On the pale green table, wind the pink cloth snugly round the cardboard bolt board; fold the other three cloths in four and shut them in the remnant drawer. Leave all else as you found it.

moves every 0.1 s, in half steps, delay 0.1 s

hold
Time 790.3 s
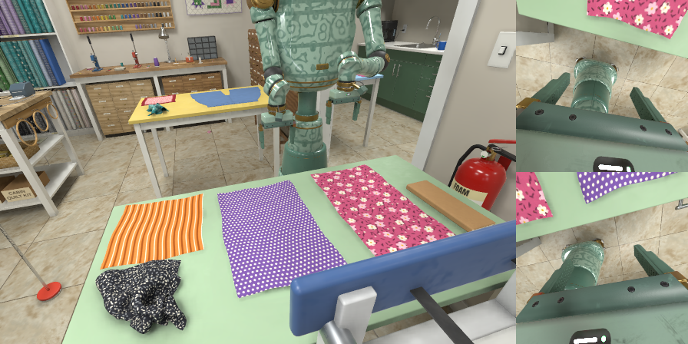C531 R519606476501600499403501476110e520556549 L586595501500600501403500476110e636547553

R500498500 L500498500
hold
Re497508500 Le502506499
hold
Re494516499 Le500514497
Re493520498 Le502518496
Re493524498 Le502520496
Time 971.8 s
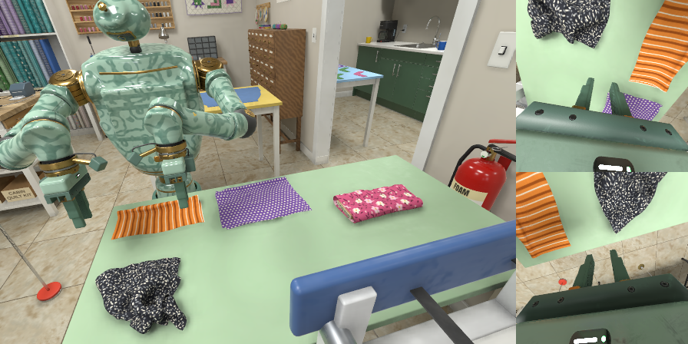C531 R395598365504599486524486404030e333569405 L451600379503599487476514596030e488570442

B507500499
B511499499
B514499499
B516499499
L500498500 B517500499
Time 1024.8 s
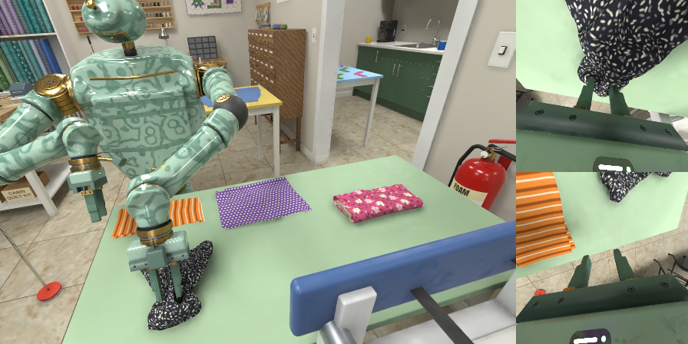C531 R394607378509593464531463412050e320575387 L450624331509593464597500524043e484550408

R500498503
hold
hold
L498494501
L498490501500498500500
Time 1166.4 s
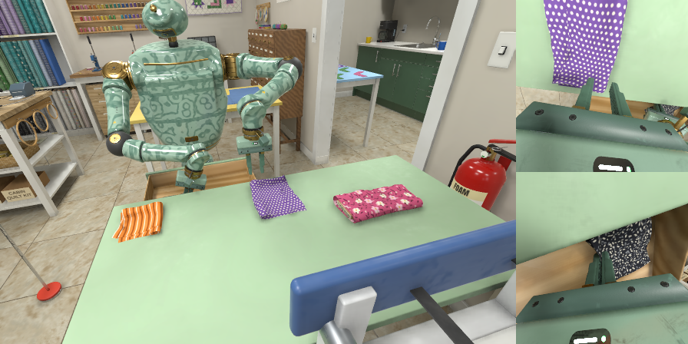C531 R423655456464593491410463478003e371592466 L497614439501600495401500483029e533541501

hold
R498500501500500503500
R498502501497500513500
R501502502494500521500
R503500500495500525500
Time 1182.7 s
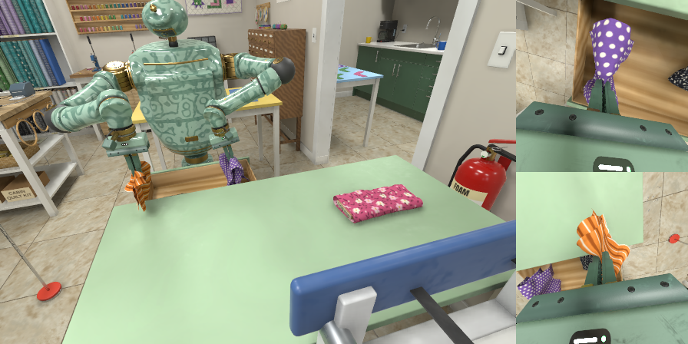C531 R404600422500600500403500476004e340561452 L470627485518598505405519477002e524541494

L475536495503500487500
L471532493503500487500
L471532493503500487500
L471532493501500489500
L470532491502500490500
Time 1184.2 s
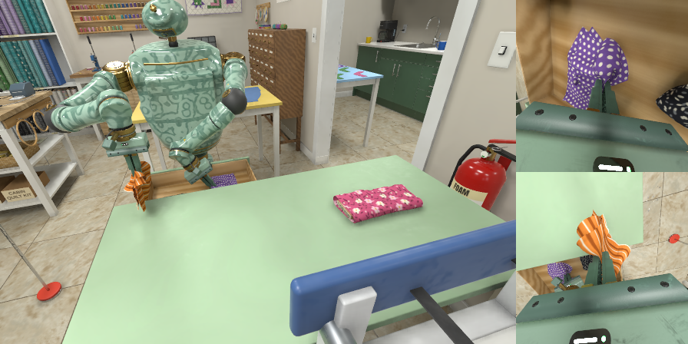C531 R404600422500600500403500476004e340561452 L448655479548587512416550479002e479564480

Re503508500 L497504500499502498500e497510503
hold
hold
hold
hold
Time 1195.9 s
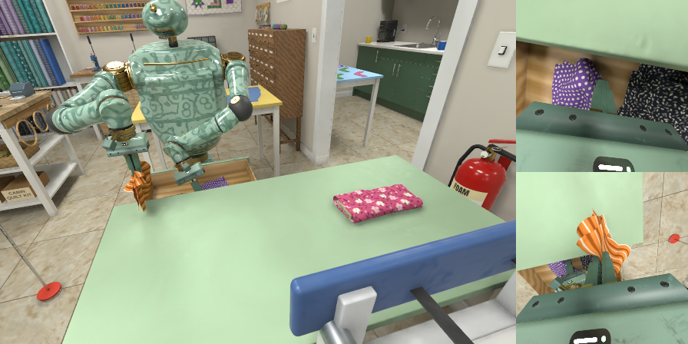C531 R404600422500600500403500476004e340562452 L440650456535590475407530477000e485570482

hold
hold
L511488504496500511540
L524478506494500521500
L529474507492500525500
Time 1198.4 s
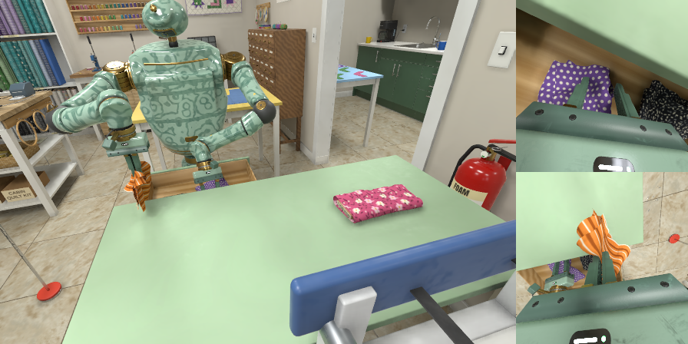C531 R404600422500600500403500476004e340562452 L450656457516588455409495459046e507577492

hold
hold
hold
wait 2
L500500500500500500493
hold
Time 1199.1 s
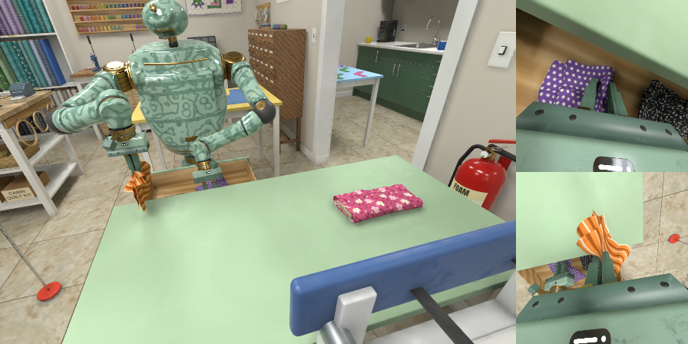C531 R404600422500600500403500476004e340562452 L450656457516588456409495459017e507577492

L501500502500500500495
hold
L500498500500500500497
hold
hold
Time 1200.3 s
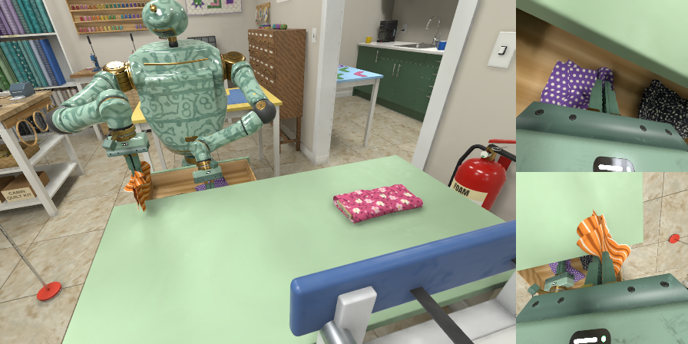C531 R404600422500600500403500476004e340562452 L450655457516588455409496460002e507576492

L495464507500508497500
L492466509499510496500
L490466510497512497500
L490468513499512498500
L490470513499510498500
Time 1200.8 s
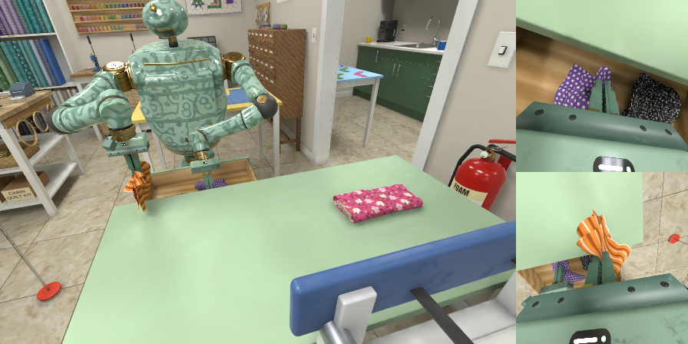C531 R404600422500600500403500476004e340562452 L448645459513587453405497468002e509571490

L492480509499506498500
hold
hold
hold
hold
L493508498502500493500
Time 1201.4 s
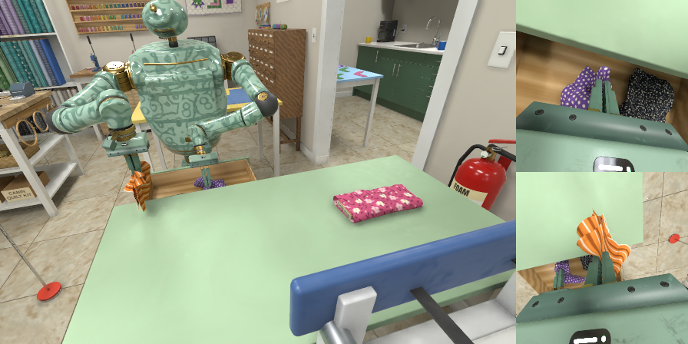C531 R404600422500600500403500476004e340562452 L447641461512587451404498473002e509569489

L486518493506500485500
L482520491506500482500
L484520493504500483500
L486520493506500485500e453504487
L488522492506500485500
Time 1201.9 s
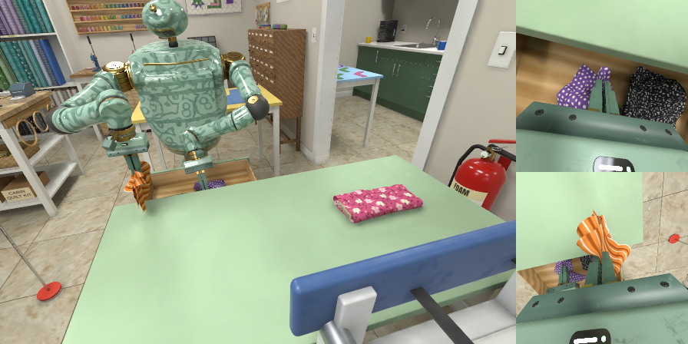C531 R404600422500600500403500476004e340562452 L444646459522586455404511473002e499571486

L488522492506500482500
L489522493506500482500
L491524495507500484500
L493524495509500482500
L493526495507500481500
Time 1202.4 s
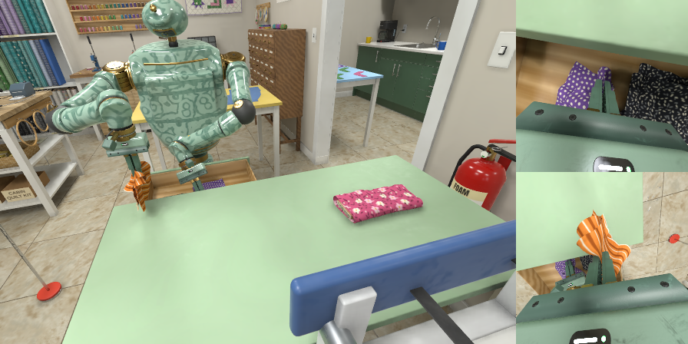C531 R404600422500600500403500476004e340562452 L441652457536584460407528474002e486574484

L493524495504500483500
L496512498504500492500
hold
L500500500
hold
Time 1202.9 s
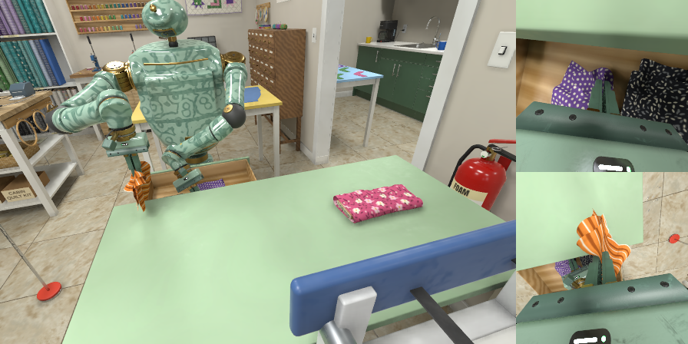C531 R404600422500600500403500476004e340562452 L439657456546582465411539476002e478577485

hold
hold
L498494501500500500521
L498490501
hold
hold
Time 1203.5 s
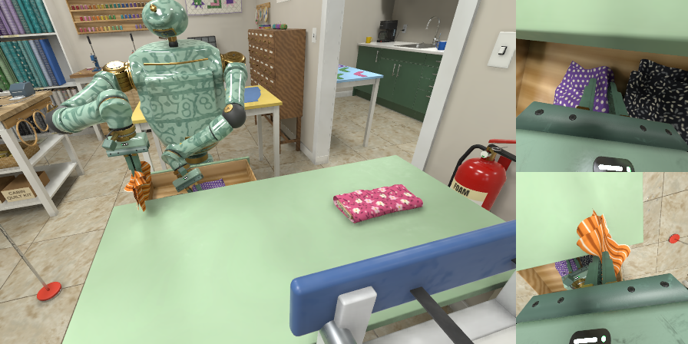C531 R404600422500600500403500476004e340562452 L439656455546582465411539476023e478577485

hold
hold
L488486507
L476472512
L477466513
L486468514500498500500
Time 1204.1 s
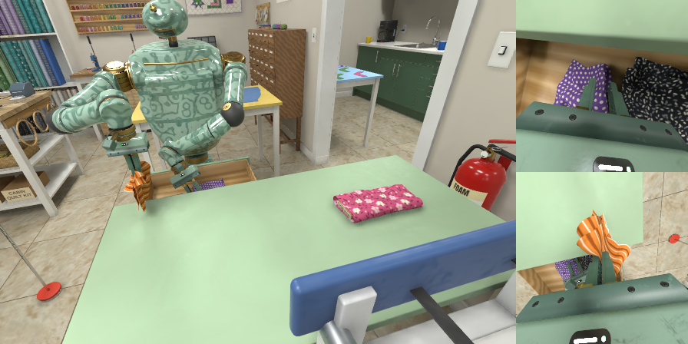C531 R404600422500600500403500476004e340562452 L436652457545582465411539476023e476576484

L493466516506498508500
L498464520511498517500
L508464522515496521500
L515462524518494524500
L522458523519496526500
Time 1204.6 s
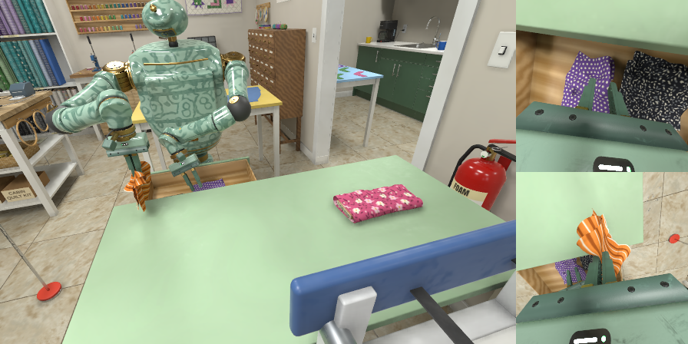C531 R404600422500600500403500476004e340562452 L436642462535590473407529476023e483570482

L528460521519496526500
L520474515511496517500
hold
hold
hold
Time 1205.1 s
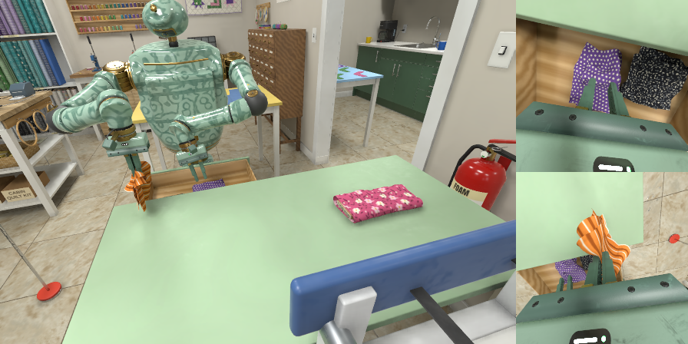C531 R404600422500600500403500476004e340562452 L440635466521596484404517476023e499566484

hold
hold
hold
hold
hold
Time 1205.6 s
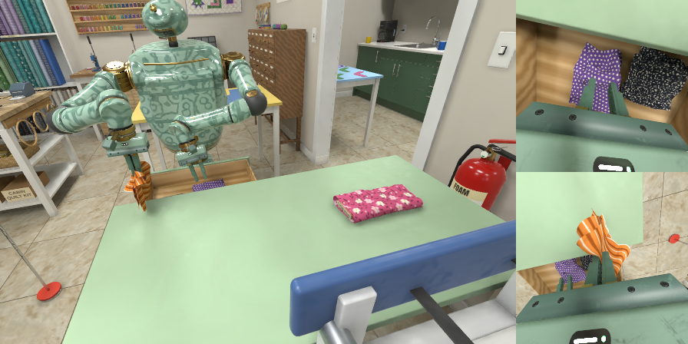C531 R404600422500600500403500476004e340562452 L440635466521596484404517476023e498566484

hold
hold
hold
hold
hold
L500500503504516499540
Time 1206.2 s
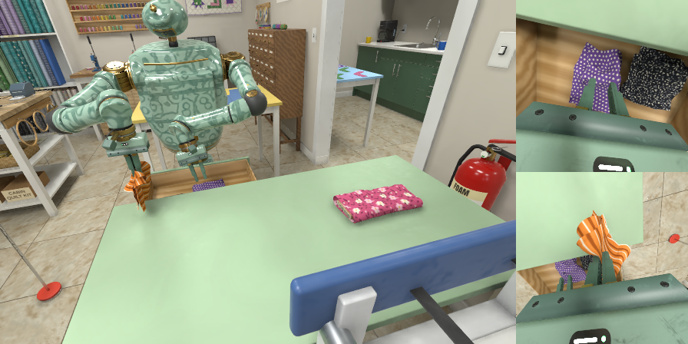C531 R404600422500600500403500476004e340562452 L440636466521596484404517476023e498566484

L499500506508532501540
L499500506510536502540
L499502506508534501513
L499502506508534501500
L501502504508536501500
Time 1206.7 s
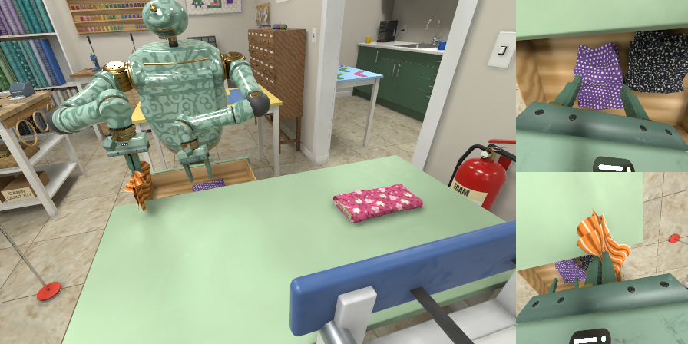C531 R404600422500600500403500476004e340562452 L440636467516598486402517505069e501567485

L501502504508536501500
L499502506510534502500
L500504503510534502500
L500504503508534501500
L501504504508536501500
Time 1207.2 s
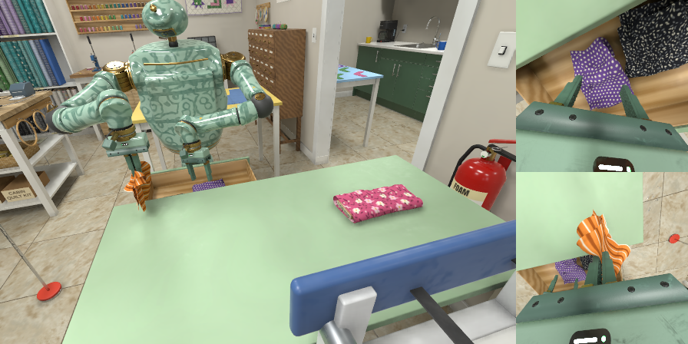C531 R404600422500600500403500476004e340562452 L440637468510599490409514540069e504569487

L501504504508536501500
L501504502508534501500
L501504502508534501500
L501506502507536502500
L501510502505536503500e507520512
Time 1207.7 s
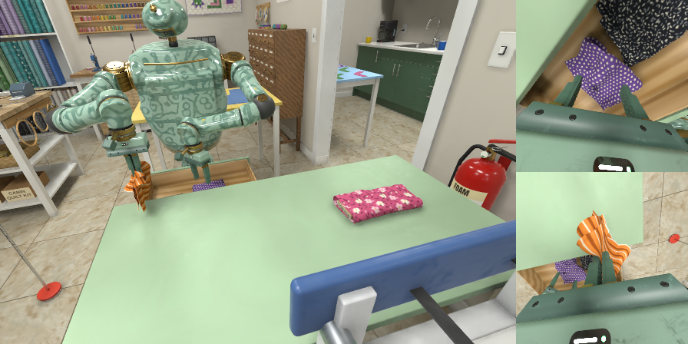C531 R404600422500600500403500476004e340562452 L440638468506600495428508569069e506571489

L502512499503536503500
L502514499503536503500
L502518499504536502500
L503520497504536502500
L502520496504534502500
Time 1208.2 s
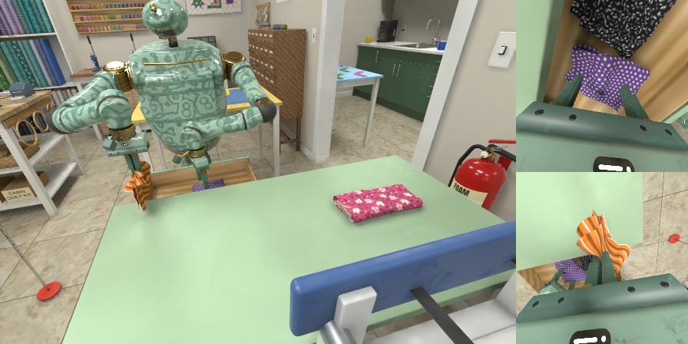C531 R404600422500600500403500476004e340562452 L441643468502600498456503590069e508576492

L500524497504532502500
L500530497503524503500
L502536499501512502500
L502540499
L499540498
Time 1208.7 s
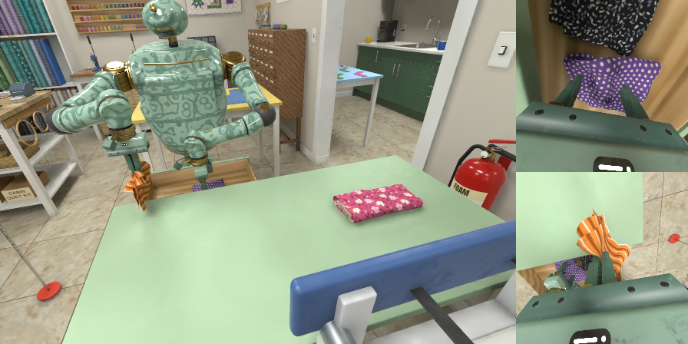C531 R404600422500600500403500476004e340562452 L441651467500600500476500597069e507581494

L500534497
L503528500
L501522502
L498516501
L498508501
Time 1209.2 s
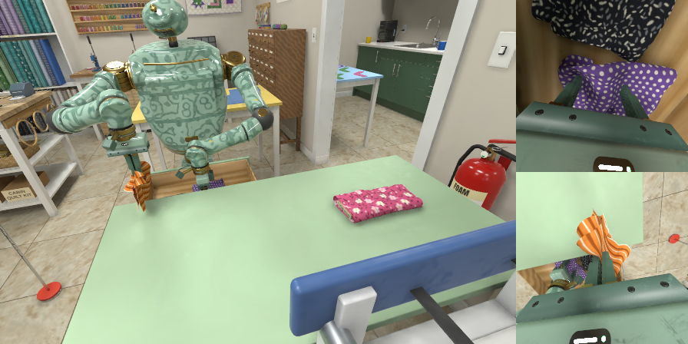C531 R404600422500600500403500476004e340562452 L441660467500600500476500597069e505586496

hold
hold
hold
L499504506500500500517
L498502510
L498502510
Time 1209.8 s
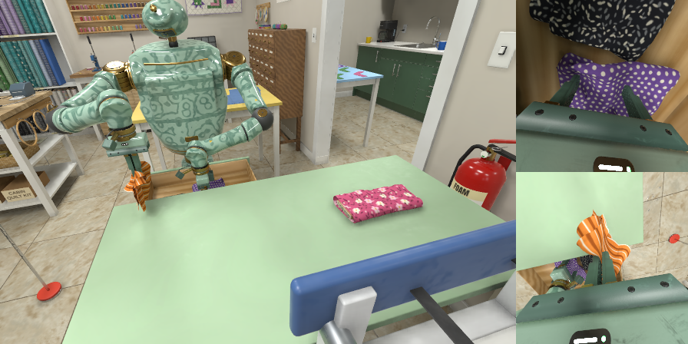C531 R404600422500600500403500476004e340562452 L441660467500600500476500597086e505586497

L499502508
hold
L501502504
hold
hold
L499502506500500500516
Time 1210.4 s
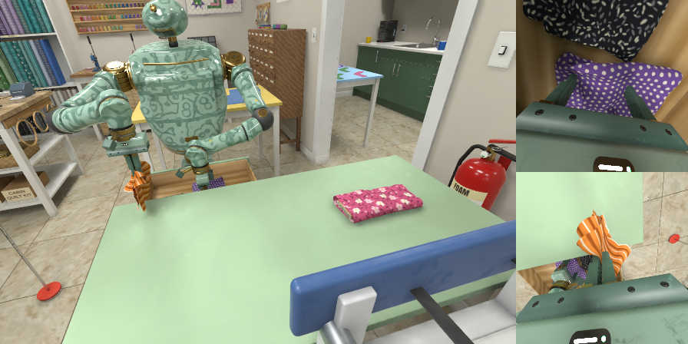C531 R404600422500600500403500476004e340562452 L441660468500600500476500597086e505586497

L499502511
L500502513
L503502510
L509502508
L516502507
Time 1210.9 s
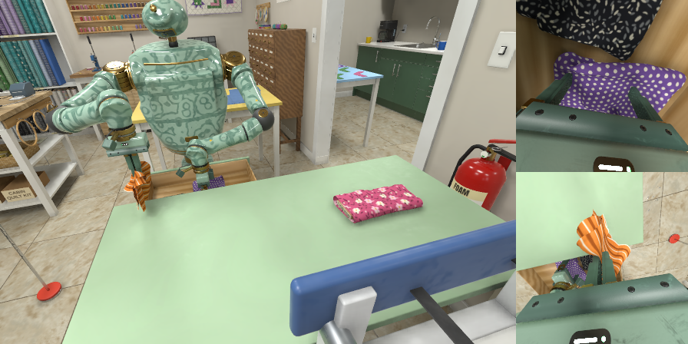C531 R404600422500600500403500476004e340562452 L441660470500600500476500597102e506586497

L521502506
L524502506
L522502508
L518502506
L511502504
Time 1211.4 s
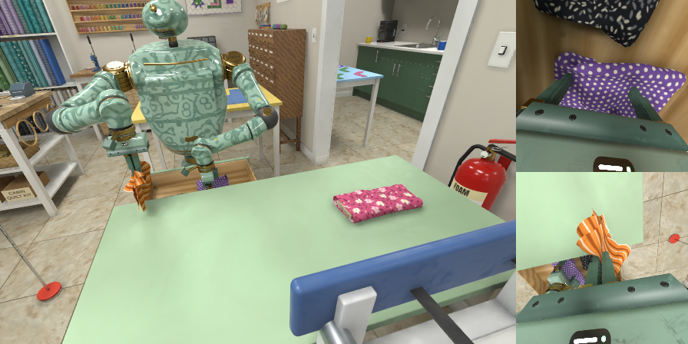C531 R404600422500600500403500476004e340562452 L445660472500600500476500597102e510586499

hold
L504502502
hold
L501500502
L501486502
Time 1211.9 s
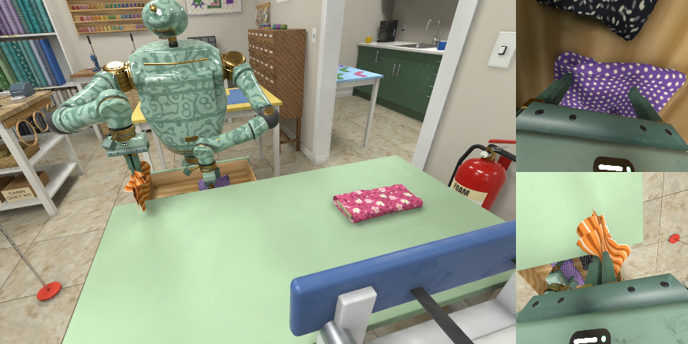C531 R404600422500600500403500476004e340562452 L447660472500600500476499597102e511586500

L503472503
L501458504
L502446506
L512434511
L523426515
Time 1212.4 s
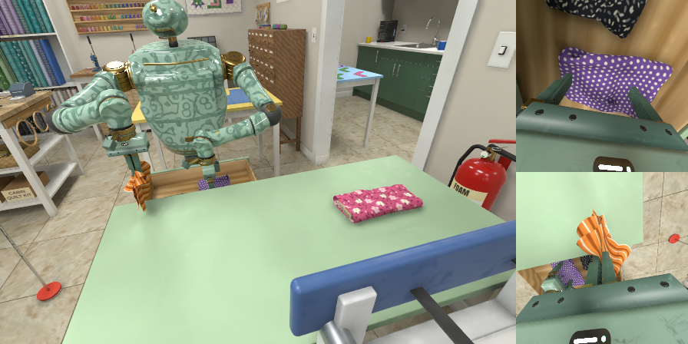C531 R404600422500600500403500476004e340562452 L447651473500600500476500597102e514581498

L531428519
L538432521
L545438523
L554442525
L564446527
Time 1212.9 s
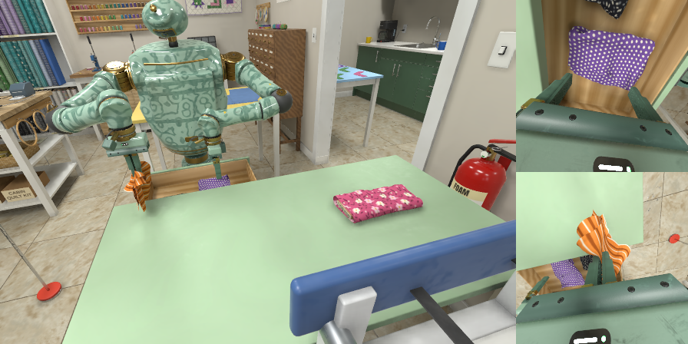C531 R404600422500600500403500476004e340562452 L456632478500600500476500597102e525568500

L572450531
L581454535
L579462533
L551478520
L518492509
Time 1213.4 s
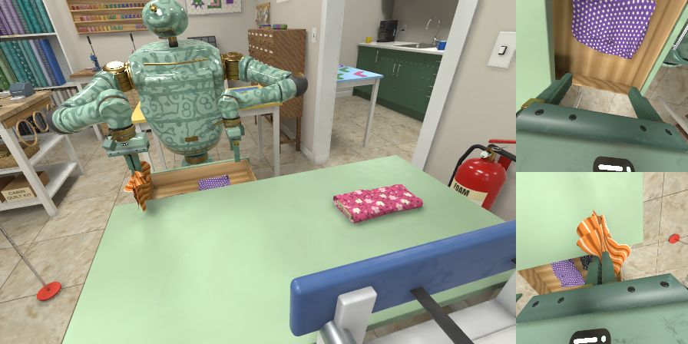C531 R404600422500600500403500476004e340562452 L476619486500600500476500597102e542557516

hold
hold
hold
hold
hold
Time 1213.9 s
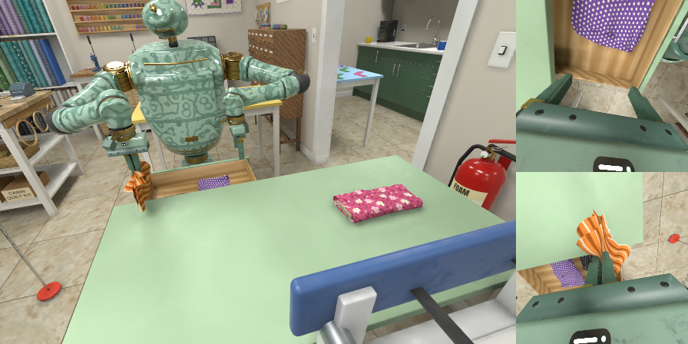C531 R404600422500600500403500476004e340562452 L479618487500600500476500597102e544556518

hold
hold
hold
hold
L468506493497484500460e481514471
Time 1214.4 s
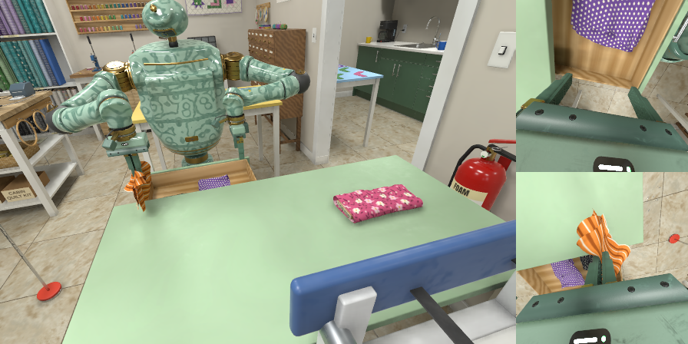C531 R404600422500600500403500476004e340562452 L479618487500600500476500597102e544556518

L436510483493468501460
L427512480493464501460
L428514482494464502490
L431514482493464504500
L432514481491464502500
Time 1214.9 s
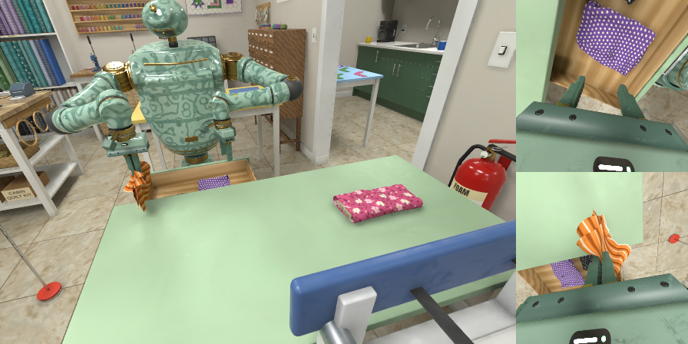C531 R404600422500600500403500476004e340562452 L464621483500600496452504588059e533560505

L433516482493464501500
L435516484494462502500
L438516484493462504500
L440516484491464502500e438518469
L440518484494464502500
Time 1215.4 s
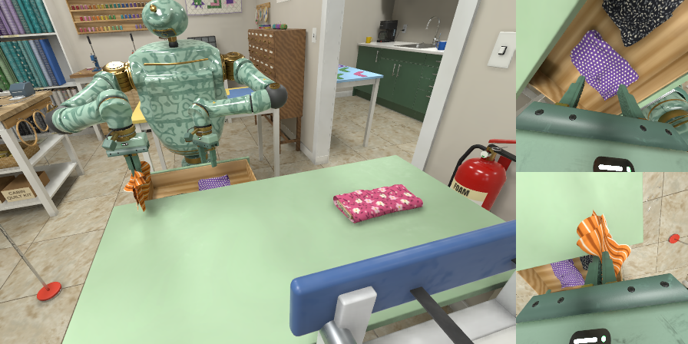C531 R404600422500600500403500476004e340562452 L446626478502599489424508565059e516562491

L440518484494464505500
L443518485494464505500
L446520482494464505500
L447522479495464507500
L448522478495464507500
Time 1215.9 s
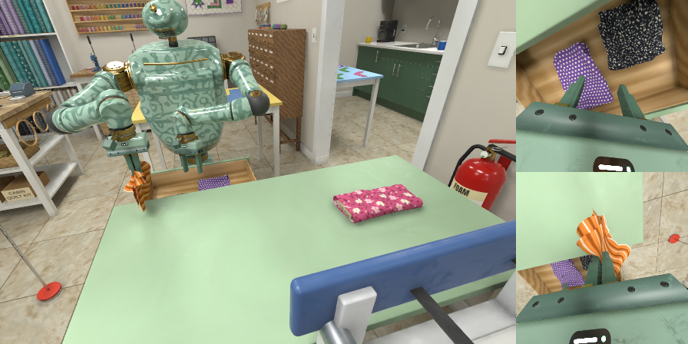C531 R404600422500600500403500476004e340562452 L429631473504599485406509534059e499567485

L451522478495464507500
L451522478495464507500
L452524477492464506500
L454526476492464506500
L457526476495464507500
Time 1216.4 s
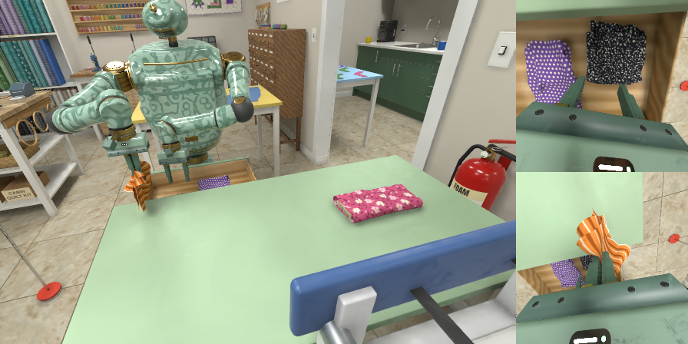C531 R404600422500600500403500476004e340562452 L415638466505598482400504499059e484572483

L461524478495468507500
L477514485495480504500
hold
hold
hold
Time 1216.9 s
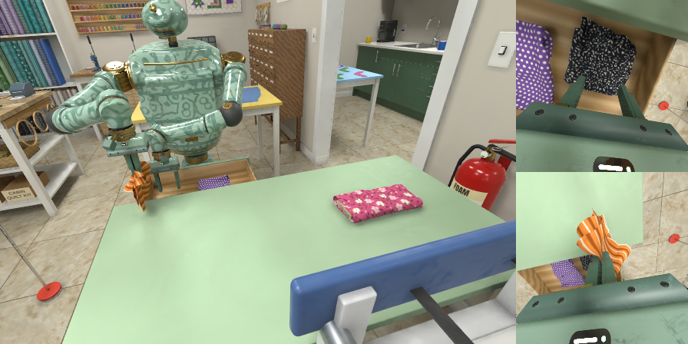C531 R404600422500600500403500476004e340562452 L407643462506598480403500476059e475575484

L503528500500500500492
L504556499498500501500
L506558501497500500500
L506546501
L503534500
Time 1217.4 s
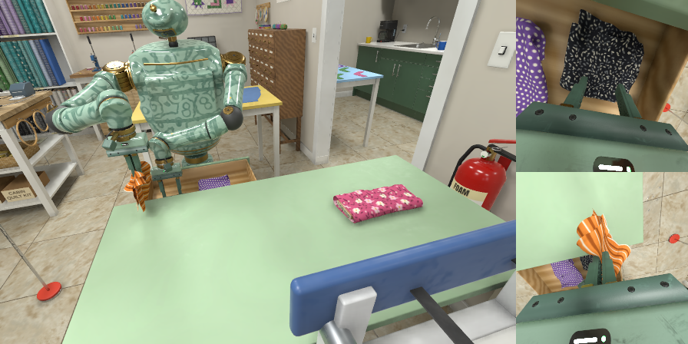C531 R404600422500600500403500476004e340562452 L408652462505598479403500476051e474580487

L502526499
L502518499
L501512502
hold
hold
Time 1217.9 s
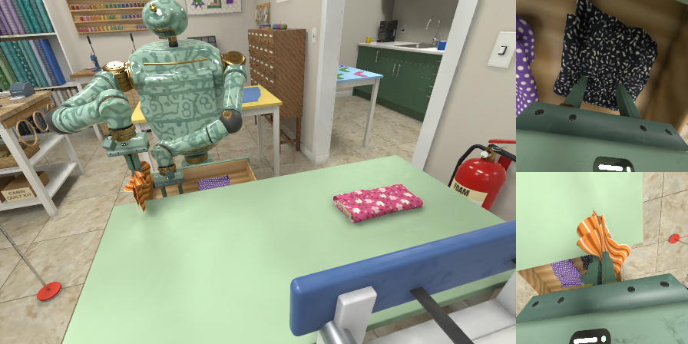C531 R404600422500600500403500476004e340562452 L409659461506598479403500476051e474584489

L500504500
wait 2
L502502496
L504502489
L506502482
L506502476
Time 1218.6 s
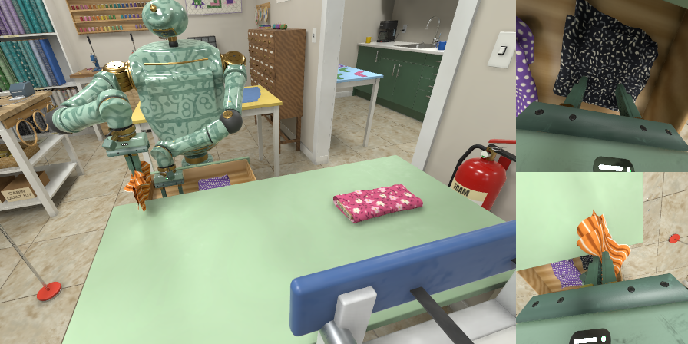C531 R404600422500600500403500476004e340562452 L409659460505598479403500476051e474584489

L507502474
L507502474
L508502475
L508502475
L508502475
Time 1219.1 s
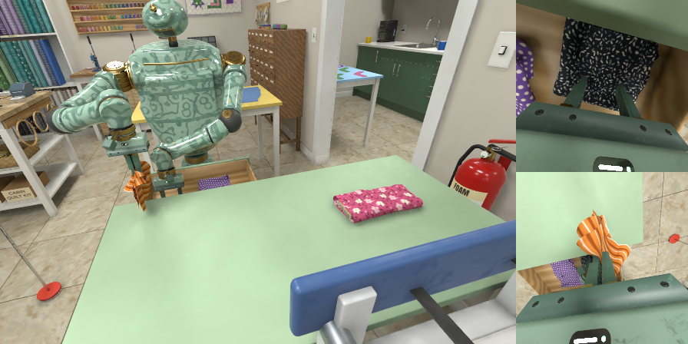C531 R404600422500600500403500476004e340562452 L411659454505598479403500476051e473583488

L506502476
L506502485
hold
hold
hold
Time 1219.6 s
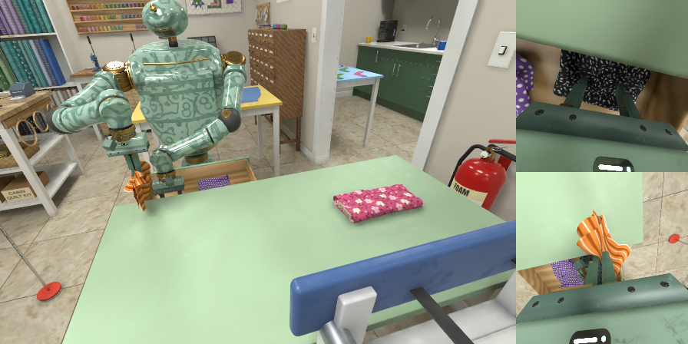C531 R404600422500600500403500476004e340562452 L412659449505598479403500476051e472583488

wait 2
L500484503499500498518
L499464506
L498456510
L499456514500504500500
L504458517504516499500
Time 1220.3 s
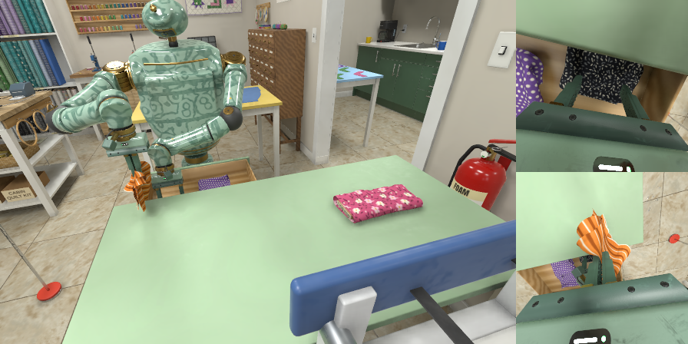C531 R404600422500600500403500476004e340562452 L411652451506597478403500476069e474580486

L512456521507528496500
L524456529508534494500
L537454535508536494500
L545456538508534494500
L550460539508534494500
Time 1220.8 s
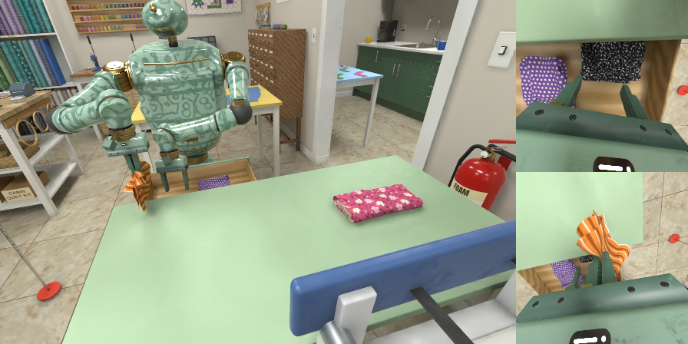C531 R404600422500600500403500476004e340562452 L418640458504598482400504505069e484573484

L550464539509536495500
L551468536509536495500
R499498506 L551472533507536496500
R500498513 L551474533507536496500
R500498518 L555476532507536496500
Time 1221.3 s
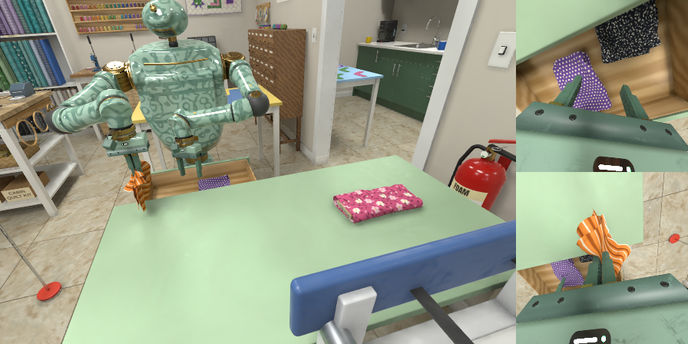C531 R404600423500600500403500476004e340562452 L432631468502599488408506538069e500567485

R499498524 L557478531507536496500
R499496530 L557480531506536495500
R498496533 L560480531505536496500
R499498537 L561482530506536498500
R500500541 L561484530507536496500
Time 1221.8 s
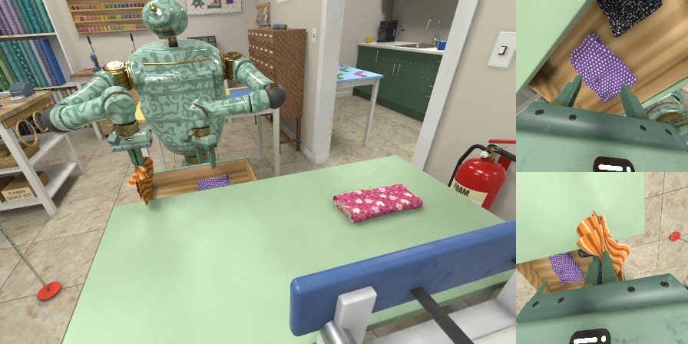C531 R404600430500600500403500476004e337561453 L448625477501600492427506568069e517562491

R498500548503500500500 L564486530506534498500
R500500557e490500503 L567486530506534498500
R503502573503500500500e490502503 L571488532506534498500
R504506583503500500500e494500502 L572488531504532499500
R505508587503500500500e496500501 L568488529504532499500
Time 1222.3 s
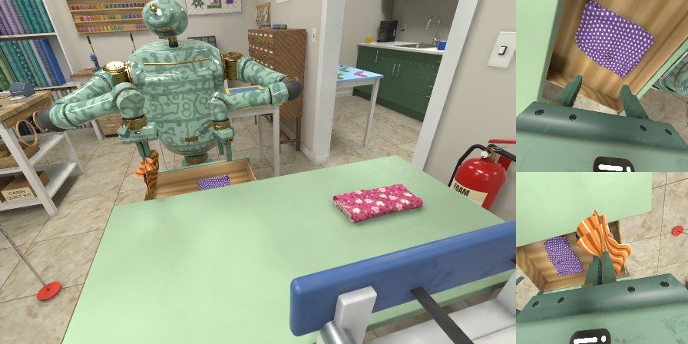C531 R404601446500600501403500476004e333561454 L466621485500600497453503588069e534559505

R503508586504500502500e502500499 L560492526504532499500
R502512574 L545496517504526499500
R500516560504500502500 L532498510503518500500
R499520552504500505500 L522498505502510499500
R500526550505500506500 L517500504
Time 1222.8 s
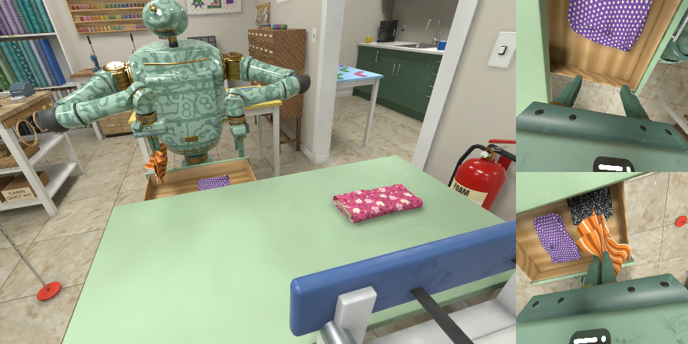C531 R404604466498600503403499476004e334561454 L479619490499600500476500597069e545557520

R497534544505500506500 L514500504
R496542539502500506500e512534505 L512500505
R497546534502500506500e512540508 L508498504
R496546527502500506500e509536511 L504498502
R497528515
